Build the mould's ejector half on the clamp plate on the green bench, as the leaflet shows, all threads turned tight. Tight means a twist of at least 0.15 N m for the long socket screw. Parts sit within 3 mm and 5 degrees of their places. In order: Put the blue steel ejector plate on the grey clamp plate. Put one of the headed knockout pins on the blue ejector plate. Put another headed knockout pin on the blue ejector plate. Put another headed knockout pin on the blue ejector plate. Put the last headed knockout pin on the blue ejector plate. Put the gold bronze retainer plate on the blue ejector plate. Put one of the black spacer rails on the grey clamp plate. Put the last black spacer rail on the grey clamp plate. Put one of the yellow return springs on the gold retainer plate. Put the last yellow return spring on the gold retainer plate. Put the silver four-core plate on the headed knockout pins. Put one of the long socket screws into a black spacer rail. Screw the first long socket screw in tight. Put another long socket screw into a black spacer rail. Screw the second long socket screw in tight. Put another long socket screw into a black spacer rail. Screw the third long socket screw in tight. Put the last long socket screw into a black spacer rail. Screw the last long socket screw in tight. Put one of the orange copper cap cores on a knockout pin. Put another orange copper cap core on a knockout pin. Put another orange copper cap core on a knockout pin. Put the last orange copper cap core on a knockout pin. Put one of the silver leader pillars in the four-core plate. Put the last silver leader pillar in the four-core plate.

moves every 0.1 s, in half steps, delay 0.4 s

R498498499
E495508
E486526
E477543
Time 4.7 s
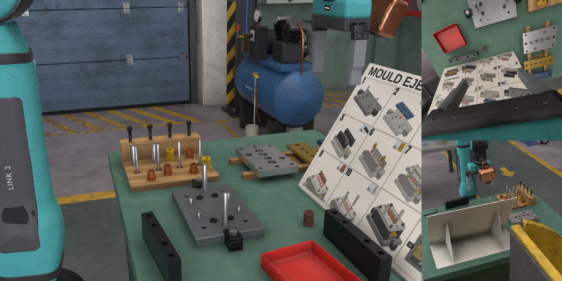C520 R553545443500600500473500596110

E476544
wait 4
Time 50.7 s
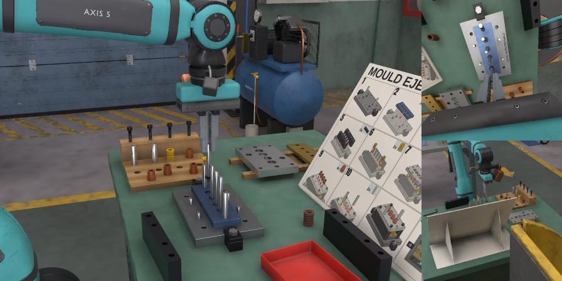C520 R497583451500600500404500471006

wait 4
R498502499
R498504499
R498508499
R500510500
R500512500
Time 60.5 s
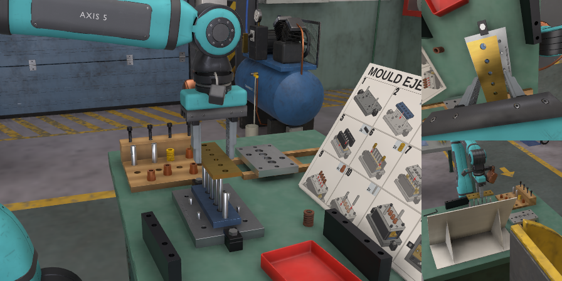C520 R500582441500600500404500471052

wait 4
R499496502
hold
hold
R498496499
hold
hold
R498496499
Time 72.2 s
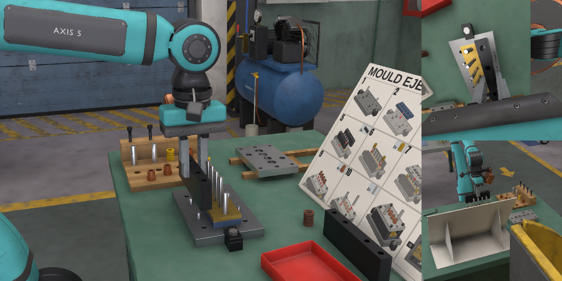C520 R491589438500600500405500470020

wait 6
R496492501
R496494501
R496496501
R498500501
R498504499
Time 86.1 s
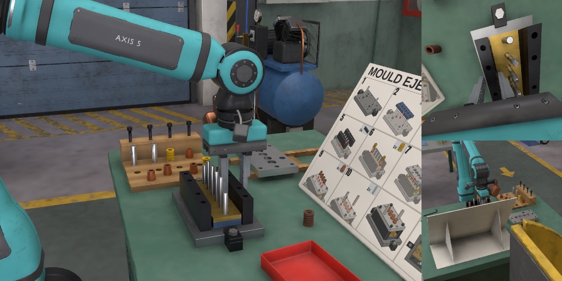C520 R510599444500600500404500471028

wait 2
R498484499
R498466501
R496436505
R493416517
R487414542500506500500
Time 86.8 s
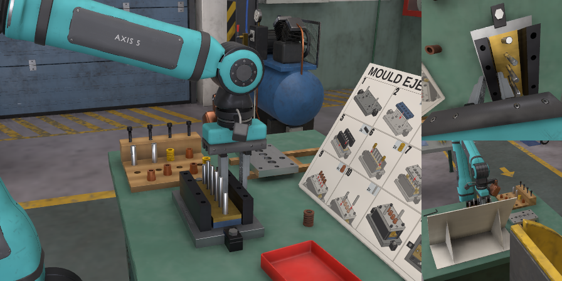C520 R510599444500600500404500471028

R478432571500512500503
R471466598500520500500
R465496613500524500500
R463522621500528500500
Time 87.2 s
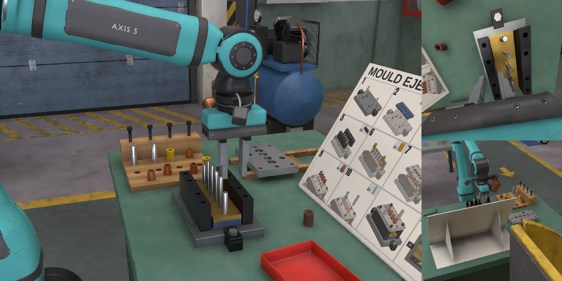C520 R509590445500600500404500471028

R462534621502530500500
R464542618502530500500
R464544611502528500500
R470544596502526500500
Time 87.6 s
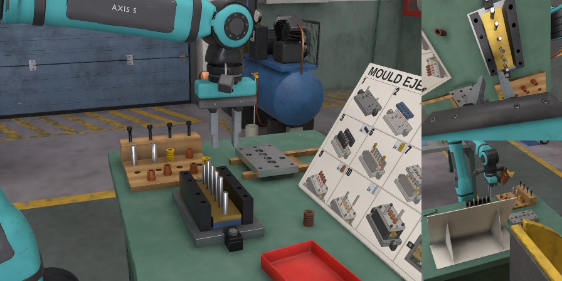C520 R505582460500600499402500481031

R475542576502522500500
R483536548502516500500
R489530525
hold
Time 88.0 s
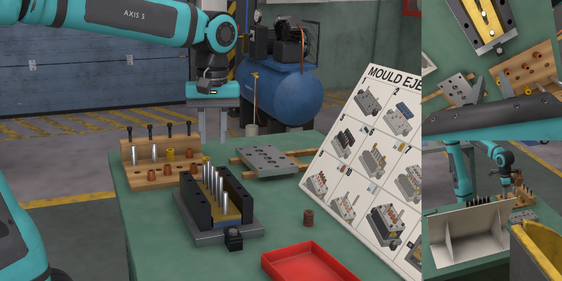C520 R499588481500600499400500498031

R498506502
hold
hold
hold
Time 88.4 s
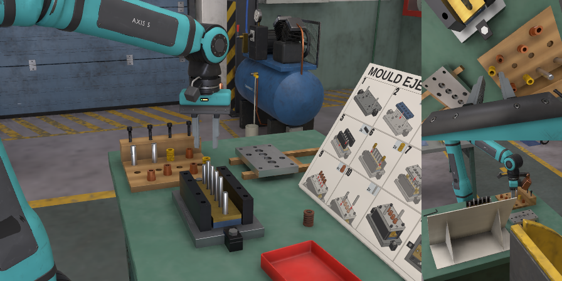C520 R496595491500600499400500509031

hold
R500500498
hold
hold
R498498498
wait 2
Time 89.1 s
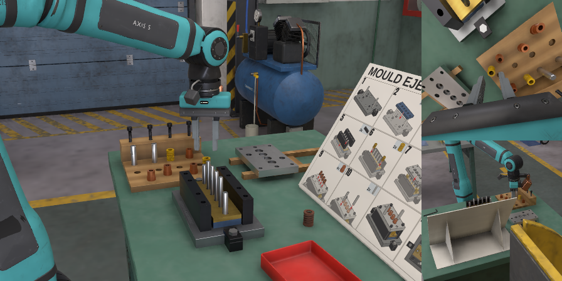C520 R496596492500600500400500509031

R498508498
R498518496
R498532496
R498538498
R500534500
R500524498
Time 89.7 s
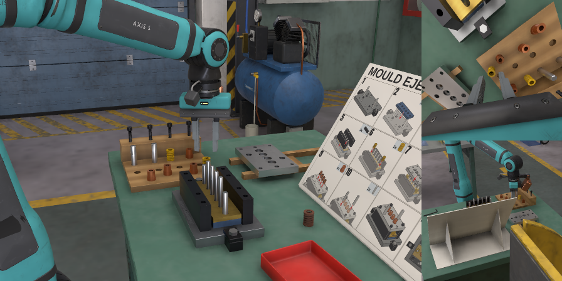C520 R496597491500600500400500509031

hold
R498502498
hold
R498498500500502500469
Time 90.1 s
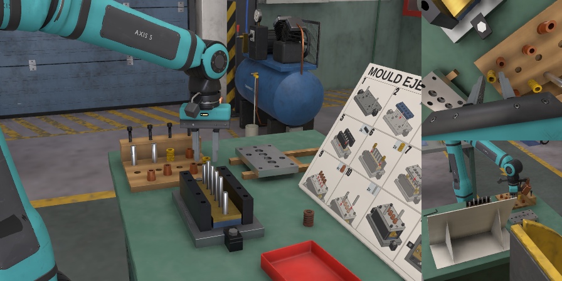C520 R496604491500600500400500509031

hold
hold
hold
hold
hold
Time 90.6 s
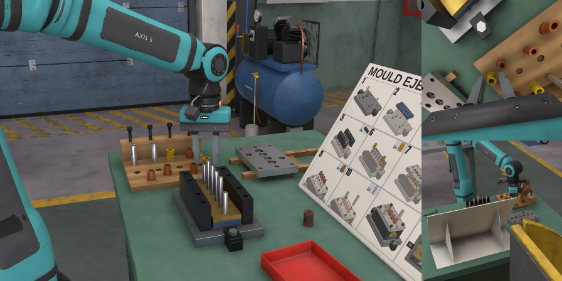C520 R496605491500600500400500509030

R498486498
R500470498
R501442490
R502424476502498500500
R505416445500496500500
R510422417500492500500
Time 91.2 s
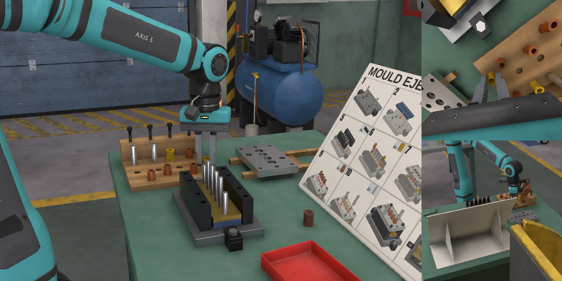C520 R496604491500600500401500510018

R513438394498486500500
R515448384500482500500
R516458381498480500500
R515462380498480500500
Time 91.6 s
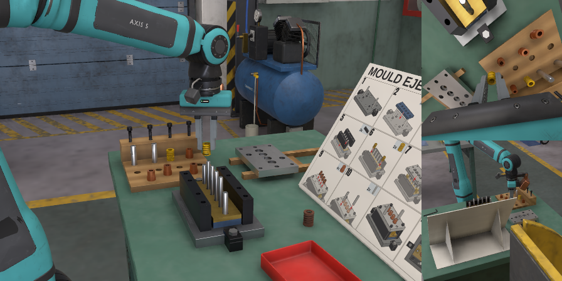C520 R496593487500600501400500509018

R515464378498480500500
R515464376498480498500
R515468375498480498500
R516476377496480500500
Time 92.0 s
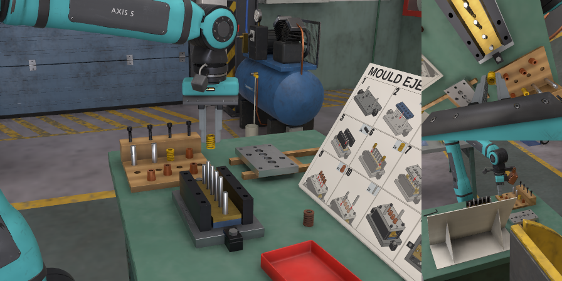C520 R499583468500600501400500499018

R516492381496480499500
R516510391496480499500
R510534418498482500500
R506550448498486500500
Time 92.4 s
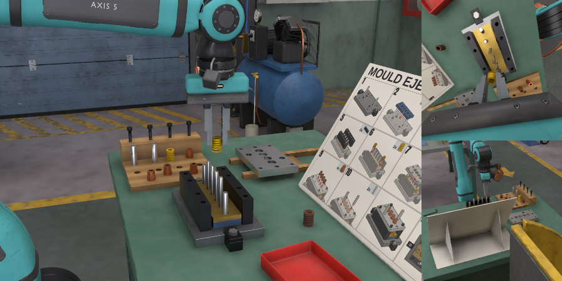C520 R502578450500600502401500489018

R502550476498490500500
R501536490498494499500
R499518498
hold
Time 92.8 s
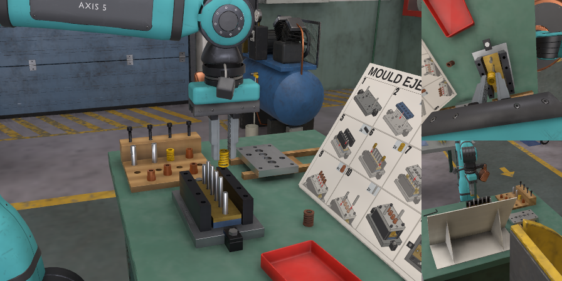C520 R504577430500600501403500477018

hold
hold
hold
hold
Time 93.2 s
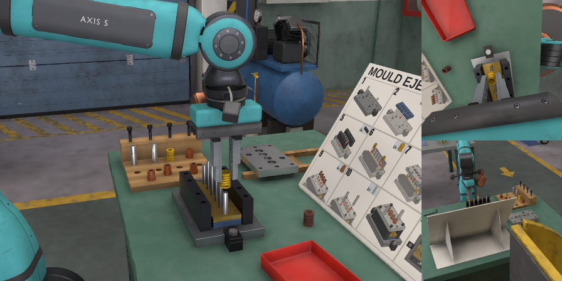C520 R505585425500600500404500471018

hold
R498500499
R499504498
R499506498
R501510498
R500512500
R498512499
R498512499
R498512499
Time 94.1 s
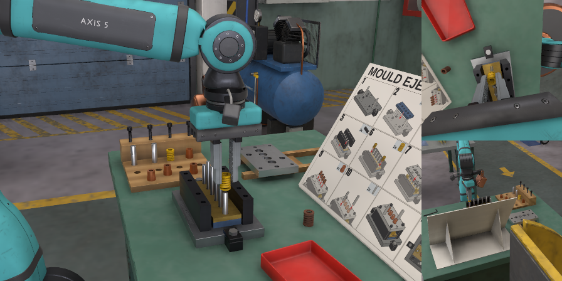C520 R505586425500600500404500471018

R498512499
R498512499
R498512499
R498512499
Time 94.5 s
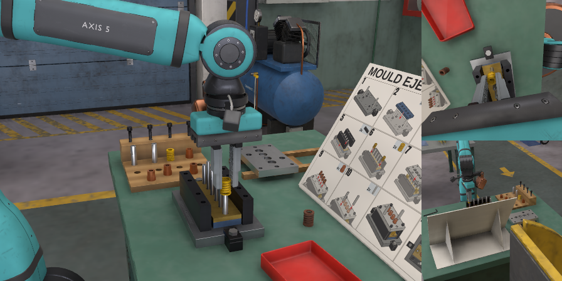C520 R505588425500600500404500471018

R498512499
R498512499
R498512499
R500512500
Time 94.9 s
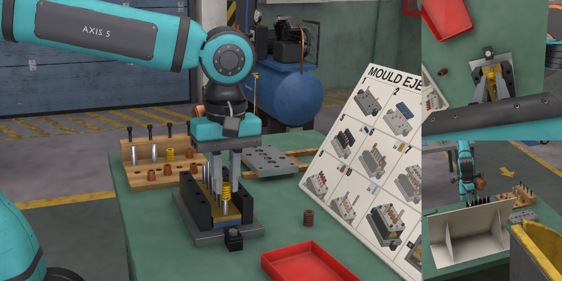C520 R505591425500600500404500471018

R500512500
R500512500
R498512499
R498512499
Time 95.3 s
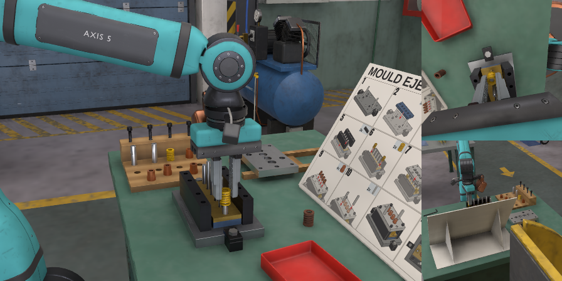C520 R505593425500600500404500471018

R498512499
R498512499
R498510499
hold
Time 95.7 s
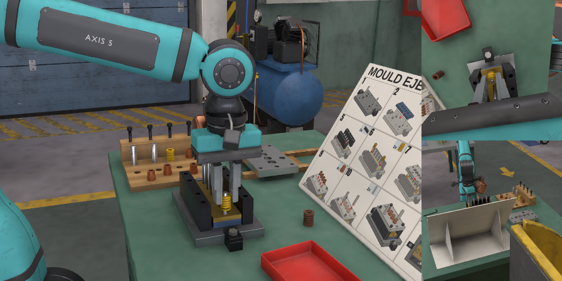C520 R505596425500600500404500471018

hold
R498500499500500500510
R498498499500500500509
hold
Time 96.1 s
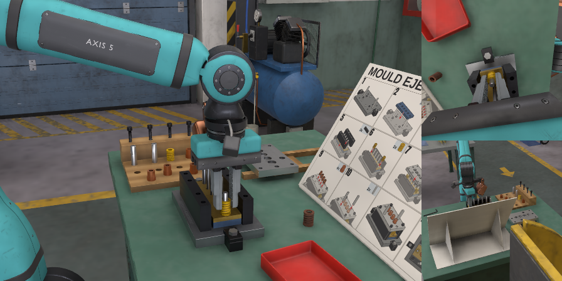C520 R505598425500600500404500471018

hold
hold
hold
hold
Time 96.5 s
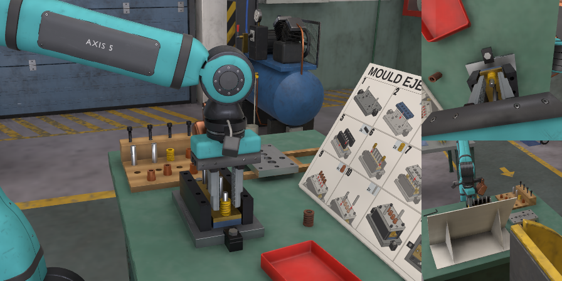C520 R505598425500600500404500471028

hold
R500484500
R499468502
R495436509
R489414522
R479406548500498500500
R467418576500496500503
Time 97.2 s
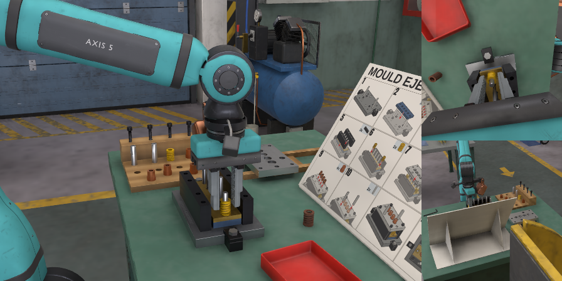C520 R505597425500600500404500471027

R459446600
R453470615500496500500
R451494621502494501500
R450506623502494501500
